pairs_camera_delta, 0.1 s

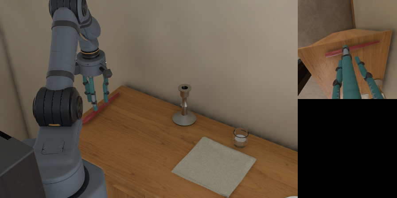R -194 9 1559, 4 81 58, 6 -58 81, 56. Base. Camera 964, -4 -81 -58

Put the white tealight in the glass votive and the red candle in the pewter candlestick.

position x=+0 y=+6 z=+6 rotation rx=+0.1 ry=-1.8 rz=-0.7
